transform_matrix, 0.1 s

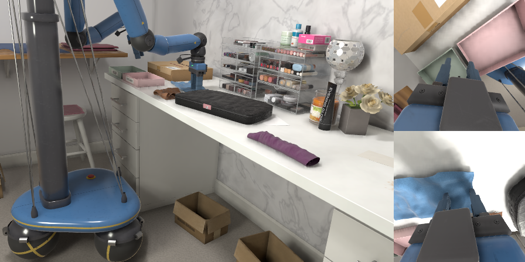R 541 -110 772, 0 0 -100, -12 -99 0, 48. L 406 273 880, 26 0 -97, -68 -71 -18, 40. Base. Camera -353 -1533 1126, 51 80 -32, 85 -52 6
right matrix: 0.992 -0.124 0.002 0.541 -0.124 -0.992 0.003 -0.110 0.002 -0.003 -1.000 0.772; gripper: 0.048
left matrix: 0.683 -0.683 0.258 0.406 -0.707 -0.707 0.001 0.273 0.182 -0.184 -0.966 0.880; gripper: 0.040
base: 0.000 0.000 0.000

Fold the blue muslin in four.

right matrix: 0.992 -0.124 0.003 0.541 -0.124 -0.992 0.003 -0.110 0.002 -0.003 -1.000 0.767
left matrix: 0.683 -0.683 0.259 0.406 -0.707 -0.707 0.001 0.273 0.182 -0.184 -0.966 0.880
